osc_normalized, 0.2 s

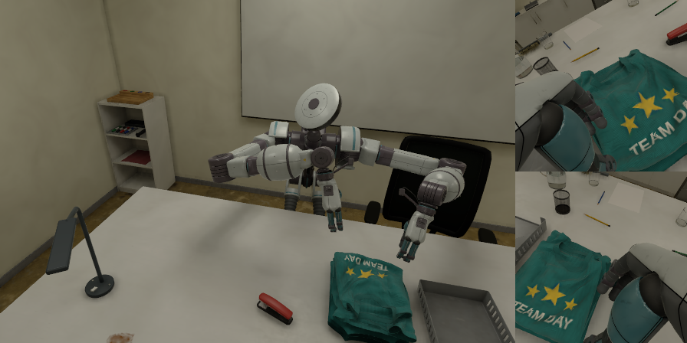R 686 110 304, -23 31 -93, 97 -4 -25, 67, tips 21 14 153, 30 102 155, 6 102 155. L 692 376 189, -10 -14 -98, -97 21 7, 41, tips 21 -27 153, 30 -89 155, 6 -89 154. Base. Camera 1698 -54 1051, -86 -14 -49, -16 99 1

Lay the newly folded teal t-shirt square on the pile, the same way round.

[0.000, 0.000, 0.000, 0.000, 0.000, 0.000, -0.14, 0.000, 0.000, 0.000, 0.000, 0.000, 0.000, 0.000, 0.000, 0.000, 0.086, 0.019, 0.119, -0.027, 0.093, 0.023, 0.30, 0.000, 0.000, 0.000, 0.000, 0.000, 0.000, 0.000, 0.000, 0.000, 0.000, 0.000, 0.000]
